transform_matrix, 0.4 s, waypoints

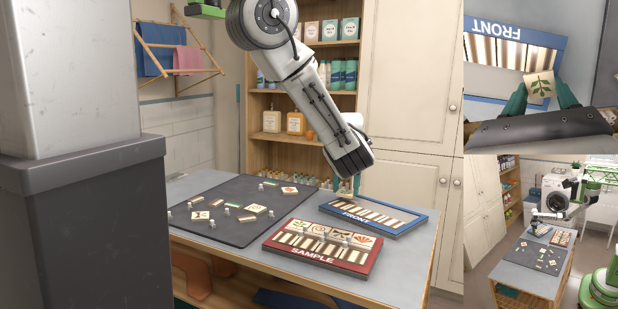R 860 -34 64, -1 0 -100, -4 100 0, 55. Base. Camera -271 -338 472, 80 55 -24, 56 -83 -2
matrix: -0.999 -0.036 -0.007 0.860 -0.036 0.999 -0.003 -0.034 0.007 -0.003 -1.000 0.064; gripper: 0.055
base: 0.000 0.000 0.000

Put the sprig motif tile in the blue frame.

matrix: -0.950 0.311 -0.002 0.904 0.311 0.950 -0.003 -0.058 0.001 -0.004 -1.000 0.053; gripper: 0.050
